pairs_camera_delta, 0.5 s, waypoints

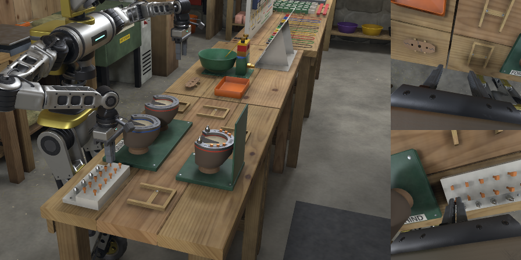R -271 90 1447, -2 90 44, -32 42 -85, 5. L -61 -331 1991, -2 89 45, -34 42 -85, 60. Base. Camera 1653, 2 -90 -44

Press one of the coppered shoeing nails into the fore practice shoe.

R: position x=+7 y=-73 z=-21 rotation rx=-0.2 ry=+0.6 rz=+0.5 grip=-5 | L: position x=+0 y=+0 z=+0 rotation rx=-0.4 ry=-0.1 rz=-0.2 | base forward=+0 left=+0 turn_left=+0.0
